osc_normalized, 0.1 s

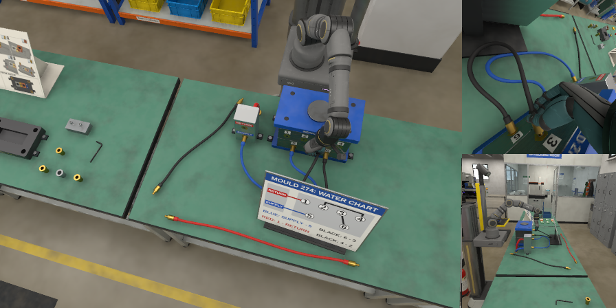R 516 118 129, -24 35 -91, 23 -89 -40, 8, tips 15 28 105, 18 50 106, 4 48 106. Base. Camera 1066 21 1268, -37 -17 -91, -27 96 -7

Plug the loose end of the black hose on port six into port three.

[-0.010, -0.001, 0.000, 0.000, 0.000, 0.000, 1.00, 0.000, 0.000, 0.000, 0.000, 0.000, 0.000, 0.000, 0.000, 0.000, 0.000, 0.000, 0.000]
